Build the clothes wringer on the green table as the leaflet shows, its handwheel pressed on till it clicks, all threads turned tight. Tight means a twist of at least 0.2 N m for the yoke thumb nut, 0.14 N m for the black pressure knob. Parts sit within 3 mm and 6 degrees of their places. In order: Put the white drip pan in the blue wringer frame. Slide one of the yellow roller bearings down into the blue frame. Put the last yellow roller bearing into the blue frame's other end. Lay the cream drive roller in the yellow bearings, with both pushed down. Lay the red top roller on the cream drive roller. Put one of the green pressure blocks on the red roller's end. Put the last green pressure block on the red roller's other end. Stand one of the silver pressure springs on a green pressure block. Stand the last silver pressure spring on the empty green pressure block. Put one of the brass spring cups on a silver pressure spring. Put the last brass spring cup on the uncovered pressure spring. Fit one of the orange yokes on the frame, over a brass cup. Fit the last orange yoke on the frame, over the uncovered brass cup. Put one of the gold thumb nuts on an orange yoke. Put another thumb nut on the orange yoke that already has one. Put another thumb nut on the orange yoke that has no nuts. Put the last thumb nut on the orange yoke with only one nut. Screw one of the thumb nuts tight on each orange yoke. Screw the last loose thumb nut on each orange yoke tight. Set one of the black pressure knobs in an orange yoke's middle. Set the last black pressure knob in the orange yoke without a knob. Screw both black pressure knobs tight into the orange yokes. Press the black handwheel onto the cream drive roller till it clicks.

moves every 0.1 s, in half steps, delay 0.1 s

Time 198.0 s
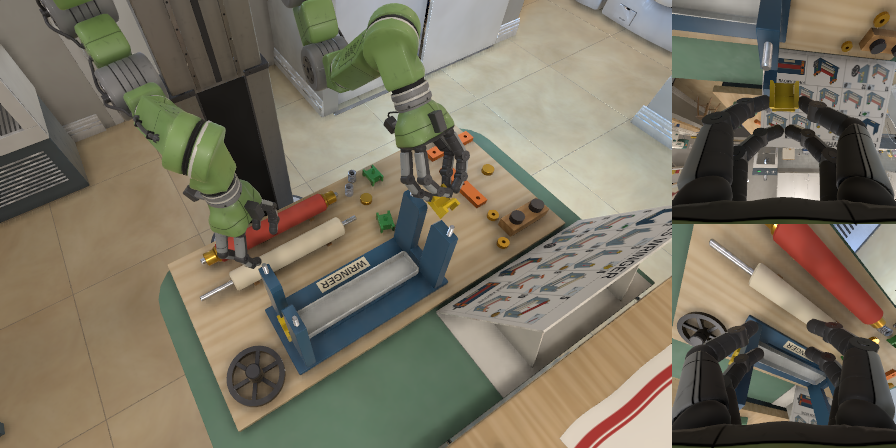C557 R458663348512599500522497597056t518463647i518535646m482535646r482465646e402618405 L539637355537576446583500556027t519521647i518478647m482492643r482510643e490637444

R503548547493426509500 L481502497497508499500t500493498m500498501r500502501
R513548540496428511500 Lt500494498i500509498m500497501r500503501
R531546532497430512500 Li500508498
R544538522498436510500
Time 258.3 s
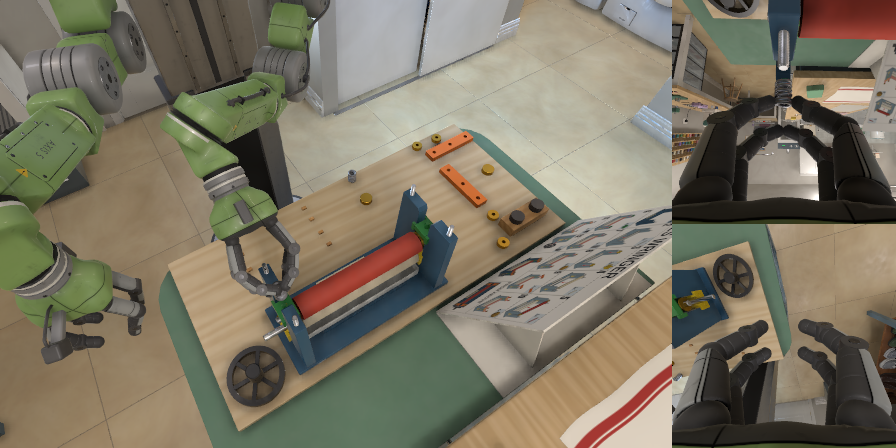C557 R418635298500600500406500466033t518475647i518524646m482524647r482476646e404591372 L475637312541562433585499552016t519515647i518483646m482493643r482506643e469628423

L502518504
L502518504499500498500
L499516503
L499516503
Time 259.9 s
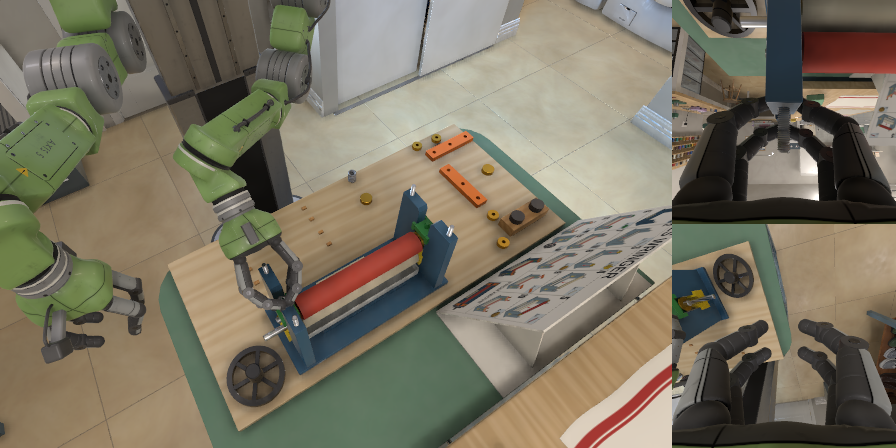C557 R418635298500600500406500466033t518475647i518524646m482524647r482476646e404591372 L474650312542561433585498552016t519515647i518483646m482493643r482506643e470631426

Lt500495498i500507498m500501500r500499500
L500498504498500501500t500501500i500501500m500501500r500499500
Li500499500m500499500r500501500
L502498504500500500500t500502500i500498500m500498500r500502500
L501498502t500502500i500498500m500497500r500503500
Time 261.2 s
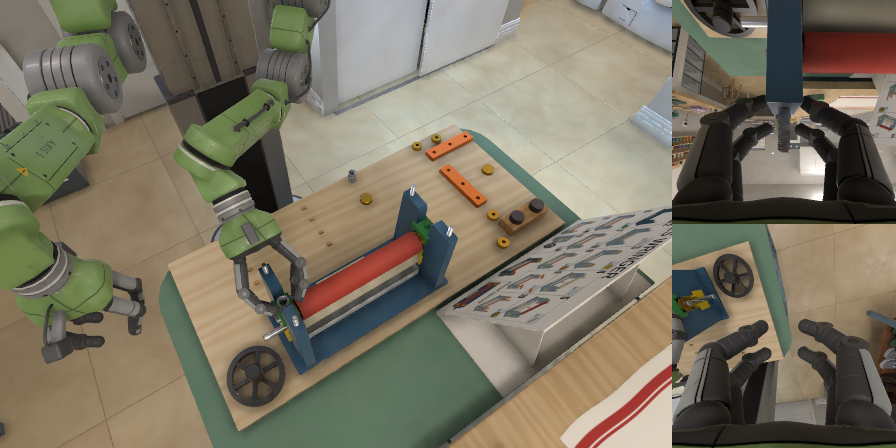C557 R418635298500600500406500466033t518475647i518524646m482524647r482476646e404591372 L475650312542561433585498552032t518524647i518476647m482478646r482523646e470631426

hold
hold
L502486504t500501500i500499500m500499500r500501500
L503472507m500499500r500501500
L510450518
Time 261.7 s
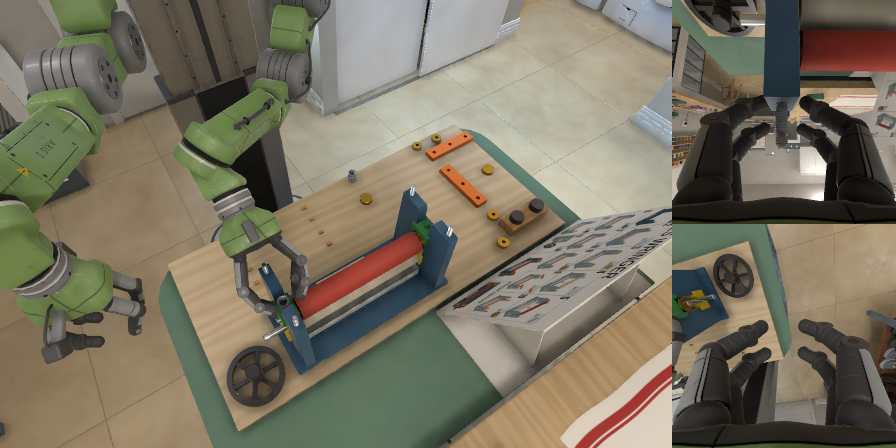C557 R418635298500600500406500466033t518475647i518524646m482524647r482476646e404591372 L475648313542561433585498552033t518525647i518476647m482476646r482524646e470631426

L519434533501498502500
L533442562503498503500
L545466585505496502500
L551494598505496502500
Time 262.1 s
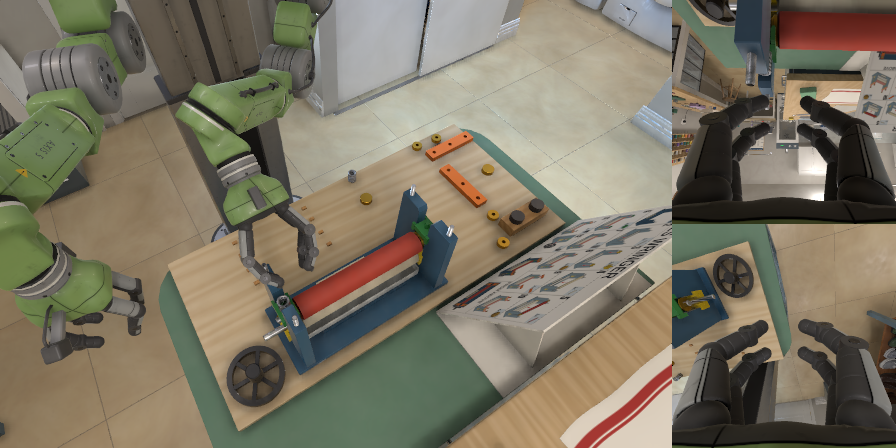C557 R418635298500600500406500466033t518475647i518524646m482524647r482476646e404591372 L481637324542563434585499553034t518525647i518475647m482475646r482525646e473631433

L547514599503494503500
L545528598503494503500
L540536598506494504500
L537544597
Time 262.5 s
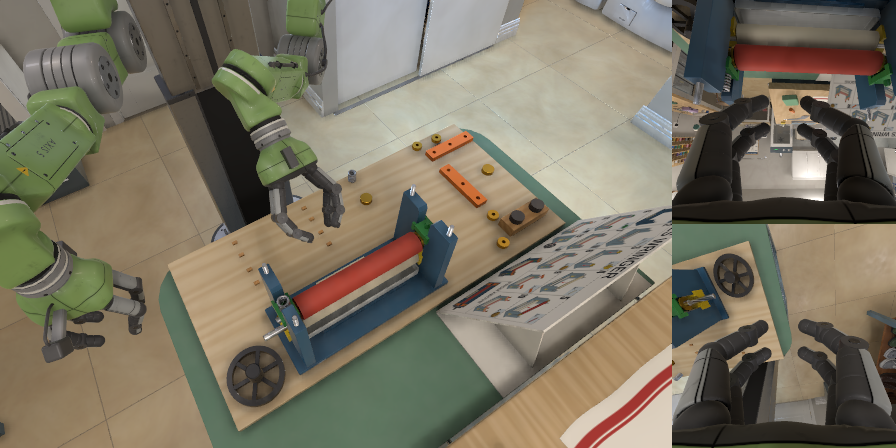C557 R419635298500600500406500466033t518475647i518524646m482524647r482476646e404591371 L490642344542566437583499555034t518525647i518475647m482475646r482525646e478636451

L535550596503496503500
L531552598503494503500
L529552597503494503500
L526554596503496503500
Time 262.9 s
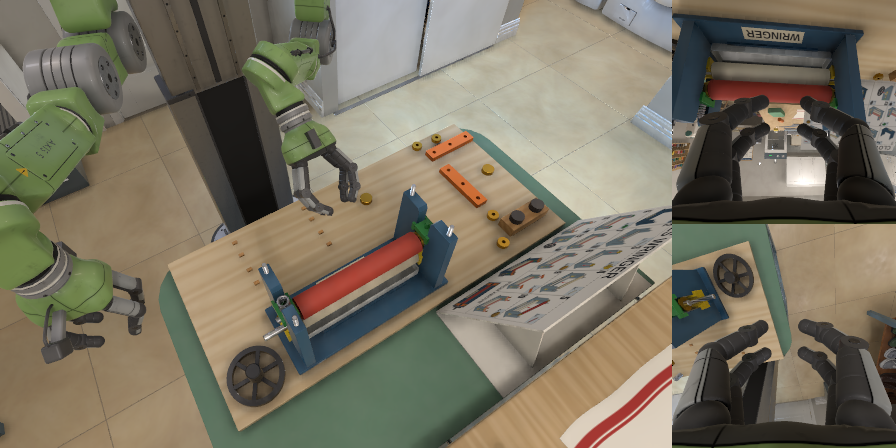C557 R418635298500600500406500466033t518475647i518524646m482524647r482476646e404591371 L497652364542568440582500558034t518525647i518475647m482475646r482525646e483638473

L523554594503496503500
L521554595503496503500
L519554594503496501500
L517554595503496501500
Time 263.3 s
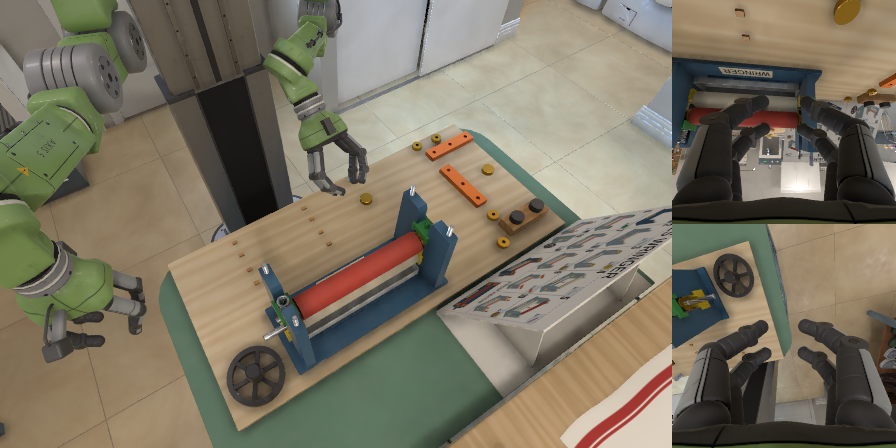C557 R419635298500600500406500466033t518475647i518524646m482524647r482476646e404591371 L501664384542570443580500560034t518525647i518475647m482475646r482525646e486634495

L515554596503496501500
L515550596503496501500
L514544592503498501500
L510530574503498501500
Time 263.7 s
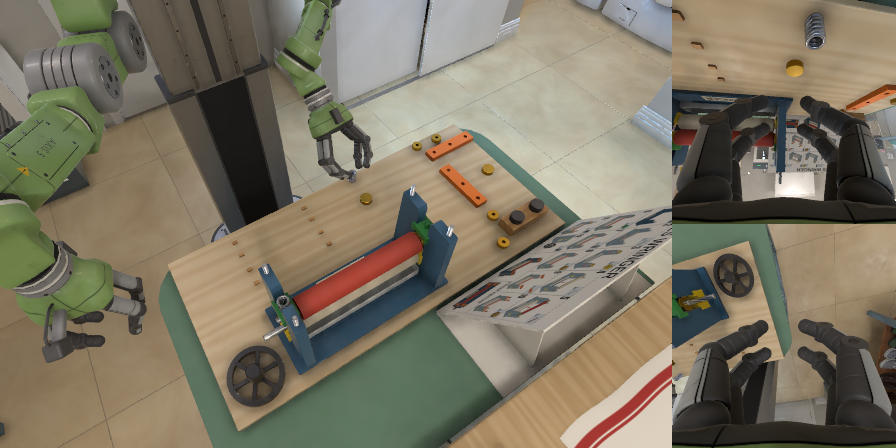C557 R419635298500600500406500466033t518475647i518524646m482524647r482476646e404591371 L505675404543572445579500562034t518525647i518475647m482475646r482525646e488624515

L507518551
L503508527
hold
hold
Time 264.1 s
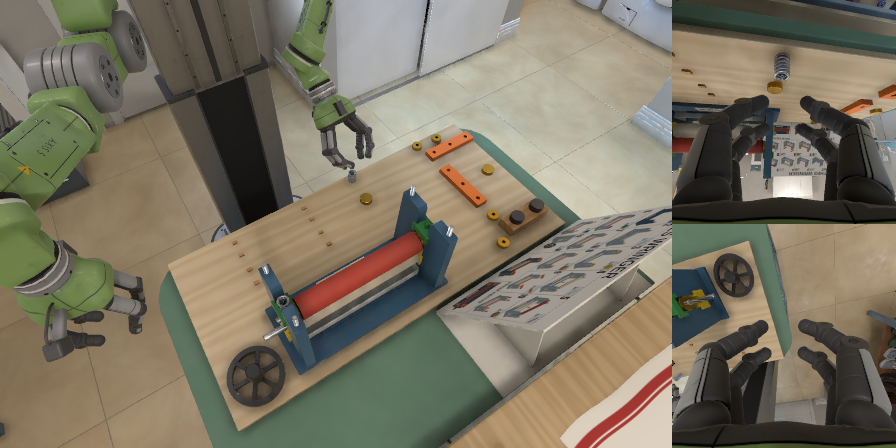C557 R419635298500600500406500466033t518475647i518524646m482524647r482476646e404591371 L506677411543572446578500562034t518525647i518475647m482475646r482525646e489620520

L500498500
hold
hold
L500506500
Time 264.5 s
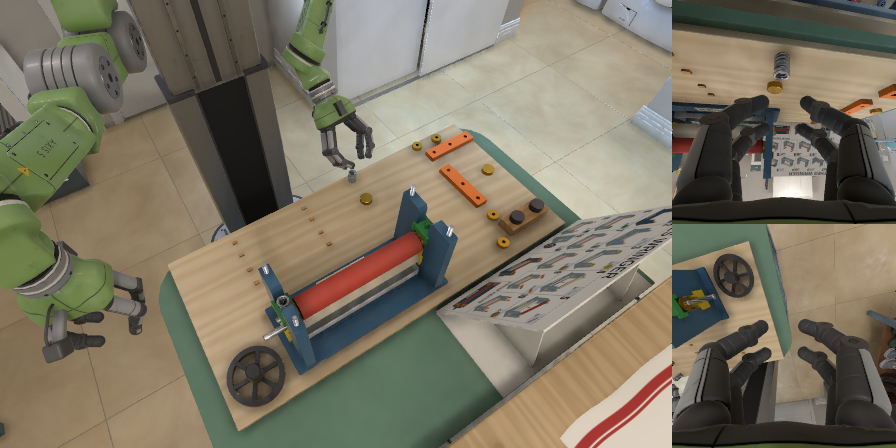C557 R419635298500600500406500466033t518475647i518524646m482524647r482476646e404591371 L506677411543572446578500562034t518525647i518475647m482475646r482525646e489620520

L499512498501500502500
L498520496
L498526496
L498530496
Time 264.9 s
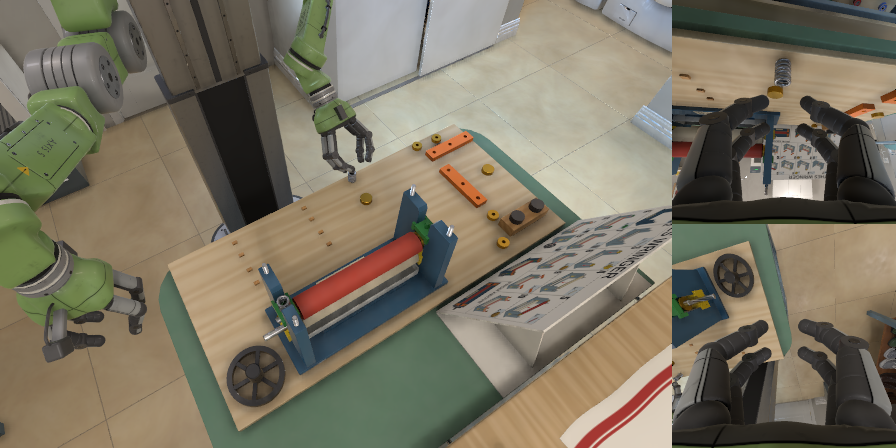C557 R419635298500600500406500466033t518475647i518524646m482524647r482476646e404591371 L506681410543573446578500562034t518525647i518475647m482475646r482525646e487621519

L499532498
L498526501
L499516503t500496500i500503500m500502500r500497500
Lt500494500i500506500m500508500r500492500
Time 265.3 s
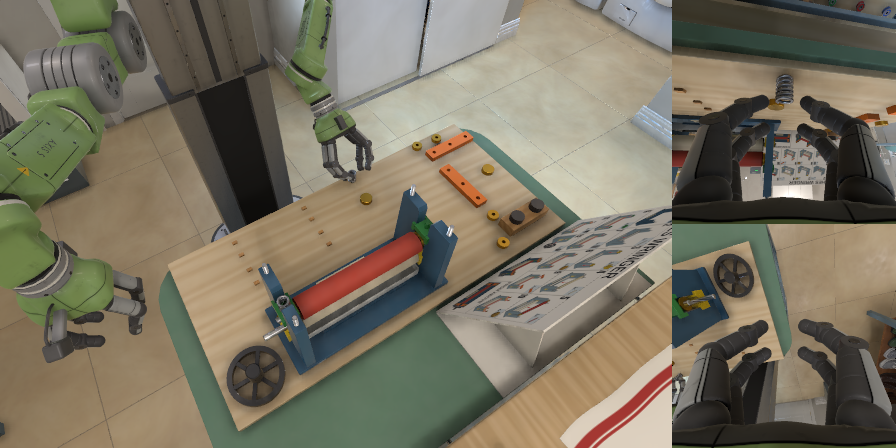C557 R419635298500600500406500466033t518475647i518524646m482524647r482476646e404591371 L506687409543573446578500562033t518525647i518476647m482475646r482525646e487623518

L499502503t500494500m500511500r500489500
Lt500494500i500506500m500505500r500495500
Lt500494500i500506500m500505500r500495500
Lt500497499i500503499m500502499r500497499
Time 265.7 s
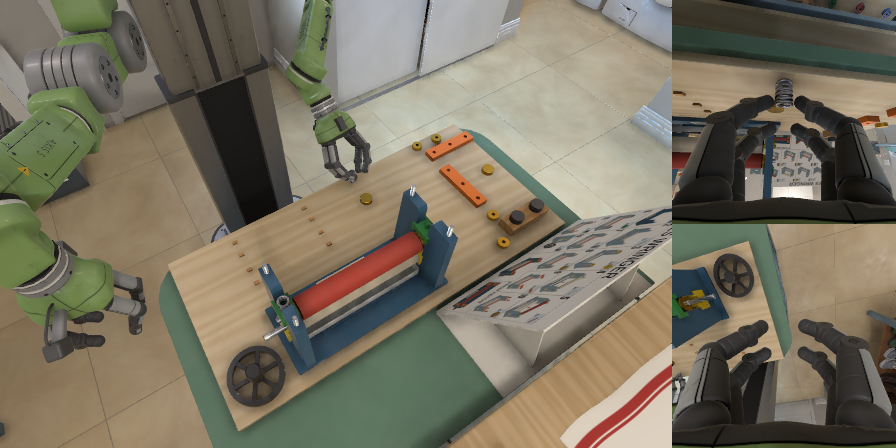C557 R419635298500600500406500466033t518475647i518524646m482524647r482476646e404591371 L506687410543573446578500562019t518517647i518482647m482483647r482516647e487623518

Lt500495498i500508497m500508498r500492498
Lt500492496i500513494m500512495r500488495
Lt500491496i500514494m500512495r500489495
Lt500490496i500514495r500491496
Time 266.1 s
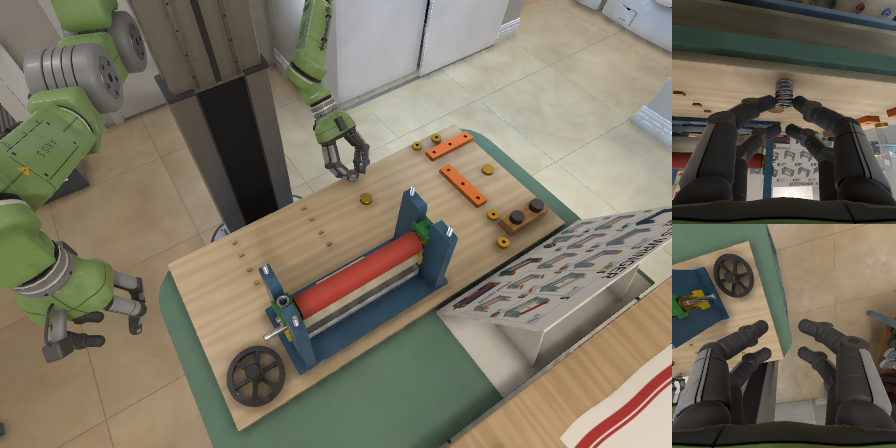C557 R419635298500600500406500466033t518475647i518524646m482524647r482476646e404591371 L506687410542573446578500562016t519516646i518484646m482493643r482507643e487623518

Lr500495499
L498498501m500505499
hold
L498500501
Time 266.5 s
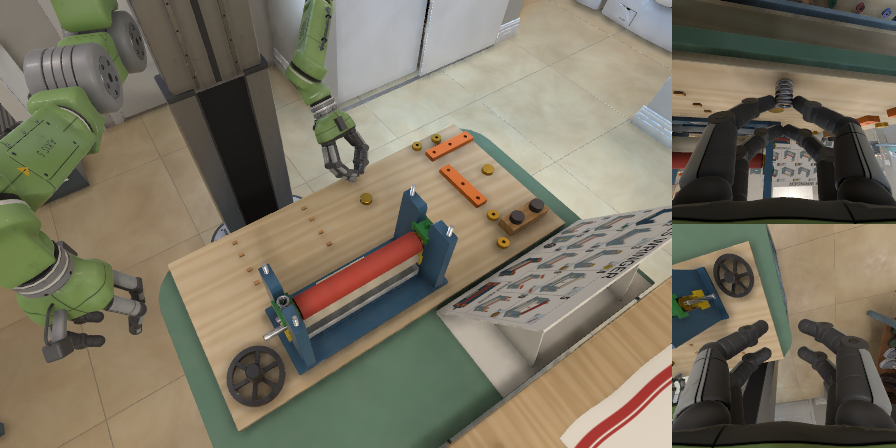C557 R419635298500600500406500466033t518475647i518524646m482524647r482476646e404591371 L506687409543573446578500562016t519516646i518483646m482493644r482506644e487623518

L498500501
hold
hold
L501488502
L499472498
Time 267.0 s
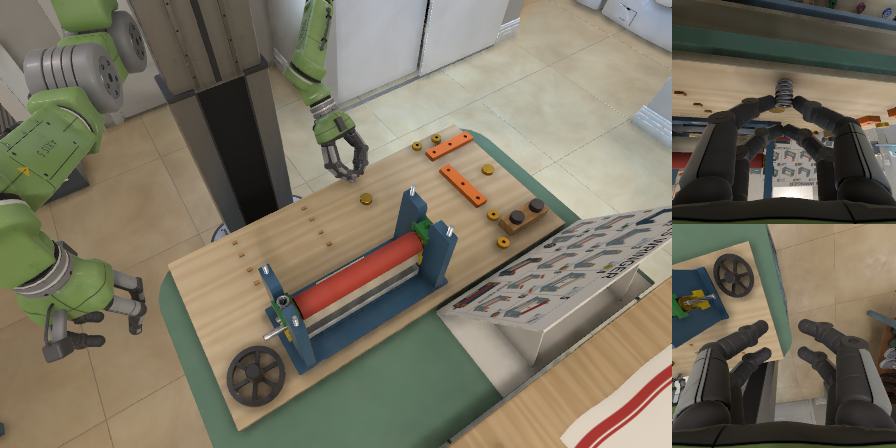C557 R419635298500600500406500466033t518475647i518524646m482524647r482476646e404591371 L505687409542573446578500562016t519516646i518483646m482494644r482506644e487623518

L497448484498500501500
L497430467496502500500
L496424441495504498500
L498430420492504497500
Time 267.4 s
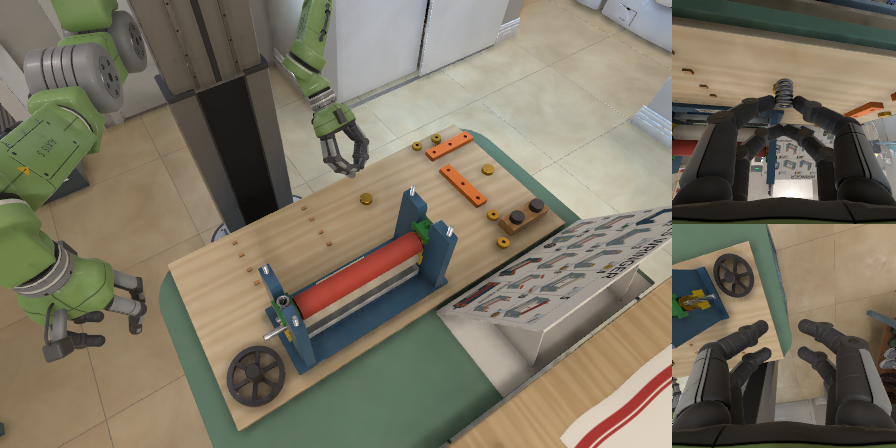C557 R419635298500600500406500466033t518475647i518524646m482524647r482476646e404591371 L505675404542572444579501561016t519516646i518483646m482494644r482506644e486625514

L501438406492504497500
L503444401493504499500
L509448400493504499500
L514450400495504498500
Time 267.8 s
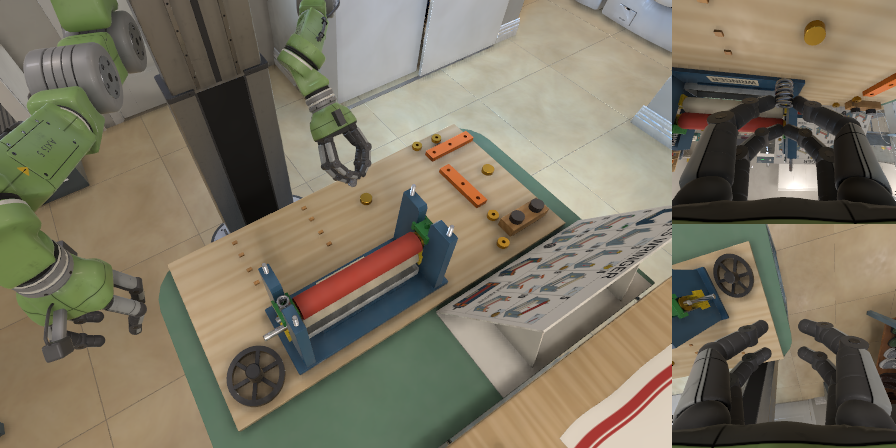C557 R419635298500600500406500466033t518475647i518524646m482524647r482476646e404591371 L505662384541568439581503559016t519516646i518483646m482494644r482506644e482634495

L519450403497504499500
L527448406497506499500
L537444410
L547444417500504500500
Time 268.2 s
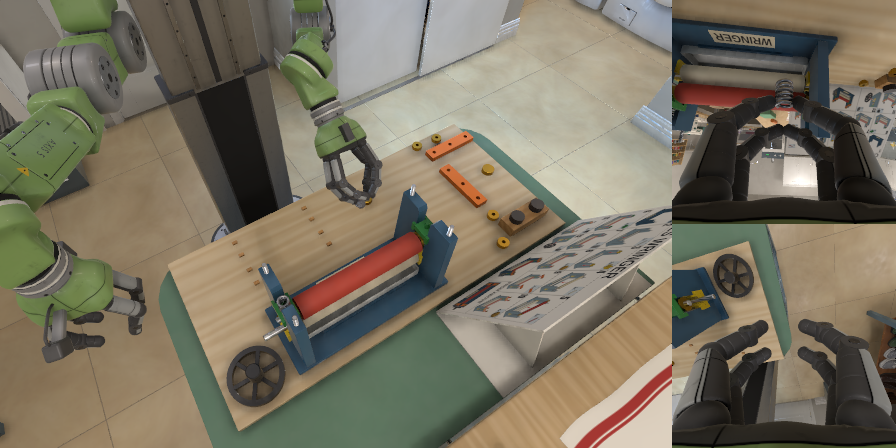C557 R419635298500600500406500466033t518475647i518524646m482524647r482476646e404591371 L510652362540566437583504556016t519516646i518483646m482494644r482506644e480639471

L561442430504504500500
L575442446506504499500
L589448475506504499500
L594460501507504501500
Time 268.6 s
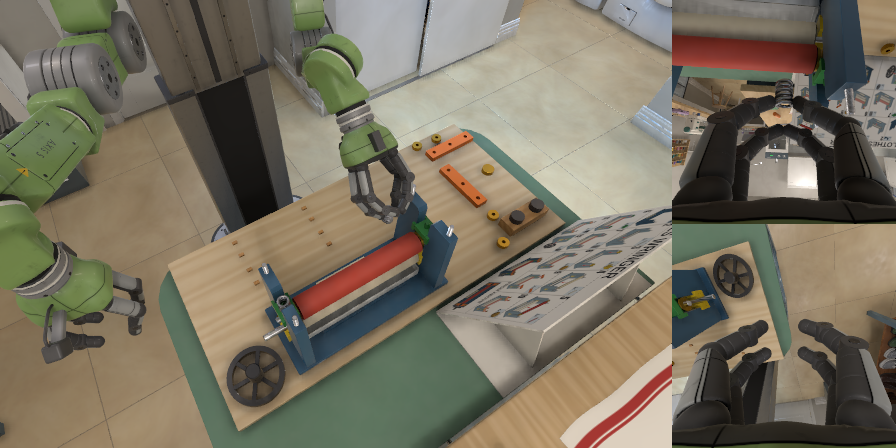C557 R418635298500600500406500466033t518475647i518524646m482524647r482476646e404591371 L524640348538568438584502554016t519516646i518483646m482494644r482506644e485636450

L577478517
L551492522
L525498518
hold
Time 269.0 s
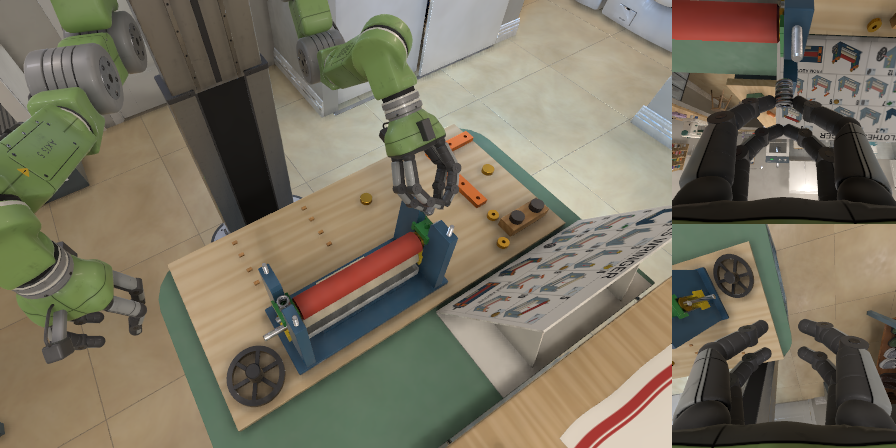C557 R419635298500600500406500466033t518475647i518524646m482524647r482476646e404591372 L539636351536570439585501552016t519516646i518483646m482494644r482506644e488635447

hold
hold
L498504501
L501508502
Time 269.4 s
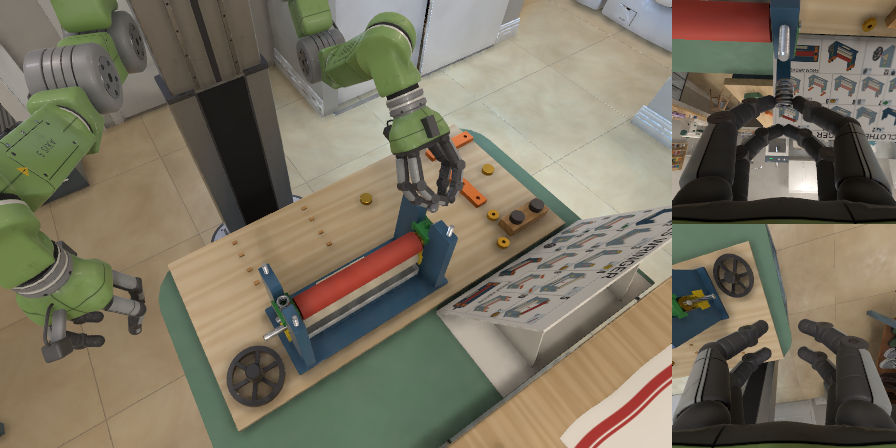C557 R418635298500600500406500466033t518475647i518524646m482524647r482476646e404591371 L539636351537570439585501552016t519516646i518483646m482494644r482506644e488635448

L499512503
L499516503
L499516503
L499516503
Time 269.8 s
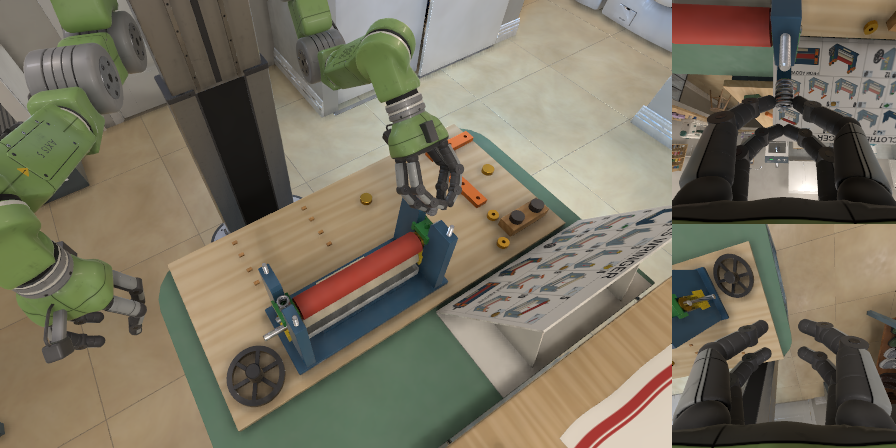C557 R419635298500600500406500466033t518475647i518524646m482524647r482476646e404591371 L539640351537570439585501552016t519516646i518483646m482494644r482506644e488636449

L499518503
L498518501
L498516501
L498516501
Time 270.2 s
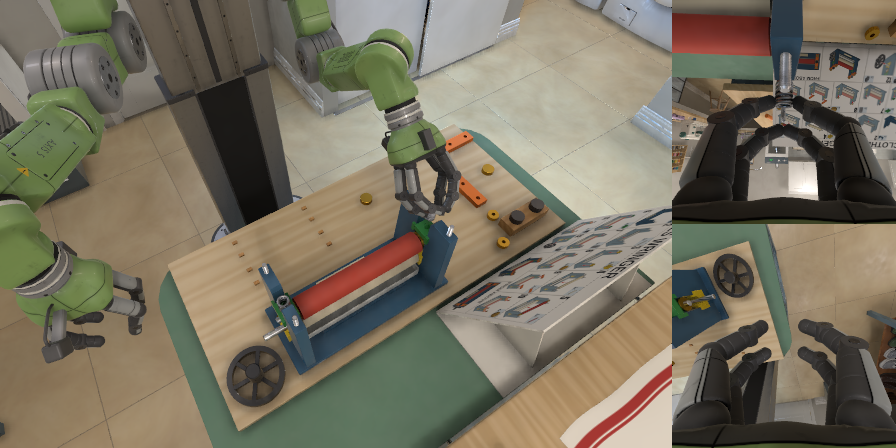C557 R419635298500600500406500466033t518475647i518524646m482524647r482476646e404591371 L539643350537570439585501552016t519516646i518483646m482494644r482506644e487637450

L499518503
L499518503
L501518502
L501518502
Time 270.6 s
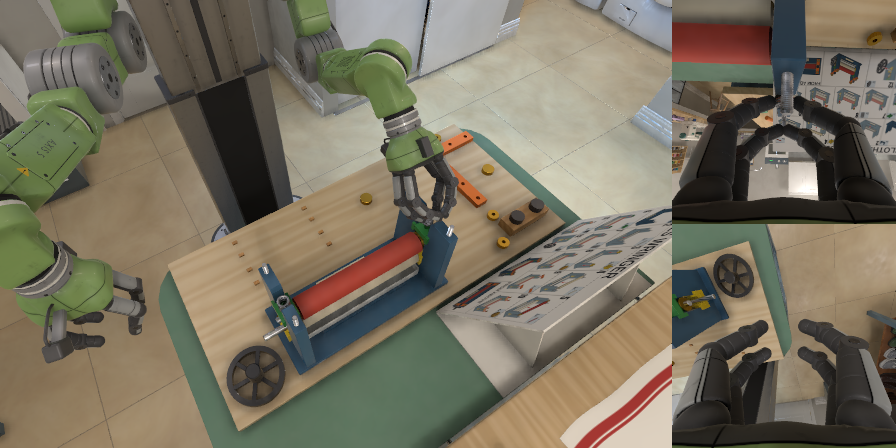C557 R419635298500600500406500466033t518475647i518524646m482524647r482476646e404591371 L539647350537570439585501552016t519516646i518483646m482494644r482506644e486637452

L501516502
L499512503
hold
hold
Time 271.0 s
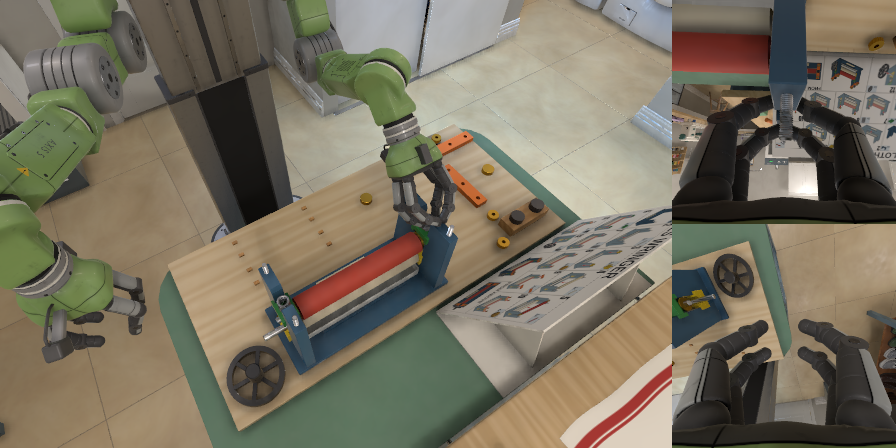C557 R419635298500600500406500466033t518475647i518524646m482524647r482476646e404591371 L539651350537570439585501552016t519516646i518483646m482494644r482506644e486638453

hold
L500498504
L502498504
L502498504
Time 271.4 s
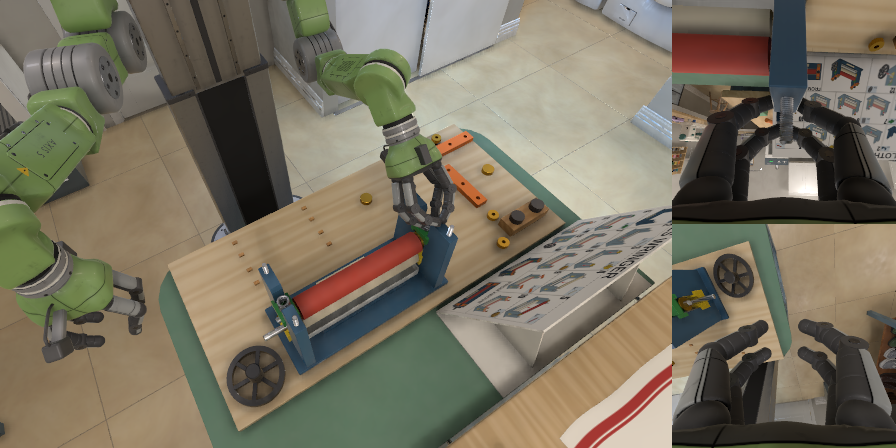C557 R419635298500600500406500466033t518475647i518524646m482524647r482476646e404591371 L539651351537570439585501552016t519516646i518483646m482494644r482506644e486638453

Lt500493498i500511496m500504498r500496498
Lt500498499i500504499m500501499r500499499
Lt500501500i500499500m500499500r500501500
Lt500501500m500499500
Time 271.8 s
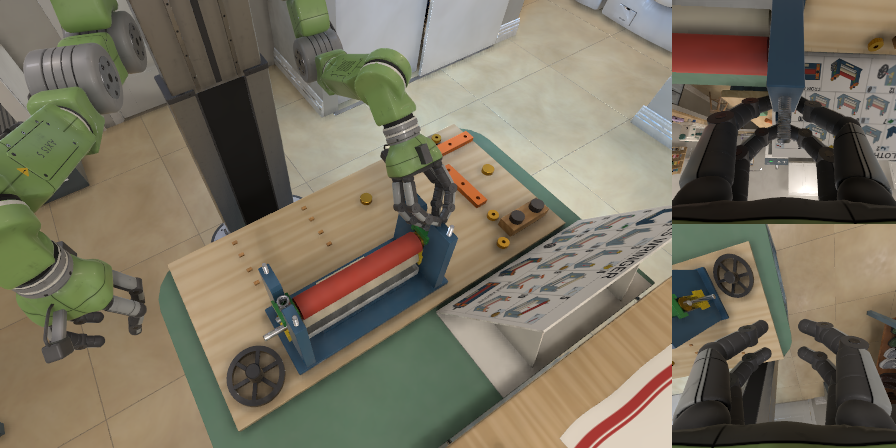C557 R419635298500600500406500466033t518475647i518524646m482524647r482476646e404591371 L539651351537570439585501552017t519516646i518483646m482493644r482507644e486638453

Lt500502500i500498500m500498500r500502500
Lt500502500i500498500m500497500r500503500
Lt500506500i500494500m500492501r500508501
Li500494500m500487502r500513502
